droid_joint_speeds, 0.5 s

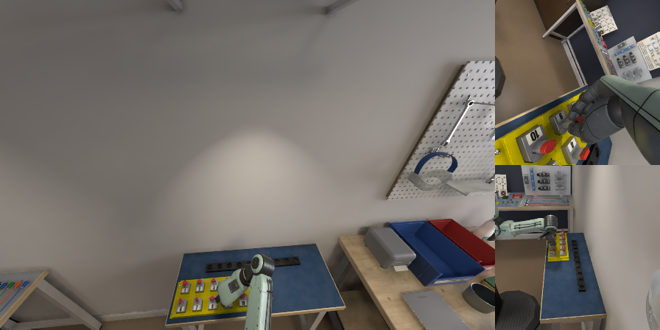R joints 14 0 105 44 -112 -122, 443 51 56, 30 17 -94, -44 90 2, 4, tips 20 44 149, 31 65 150, 9 69 150, -13 52 67. Torso joints 788. Base. Head -5 31. Camera 120 -7 921, 85 -7 -52, -8 -100 0

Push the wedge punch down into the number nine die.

[0.00, 0.00, -0.07, -0.02, 0.05, -0.06, 1.00, 0.000, 0.000, 0.000, 0.000, 0.000, 0.000, 0.000, 0.000, 0.000, 0.000, 0.000, 0.000, 0.000, 0.000, 0.000, 0.000, 0.00, 0.00]
